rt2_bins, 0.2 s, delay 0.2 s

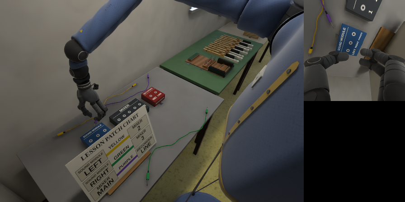R 764 -33 967, -17 12 -98, -99 -1 17, 27, tips 0 -26 158, 15 24 160, -15 24 160. Base. Camera 272 409 1665, 27 -67 -69, -91 -40 4

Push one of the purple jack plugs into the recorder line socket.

0 151 103 101 131 122 150 210 128 128 128 128 128 128 128 128 128 128 128 128
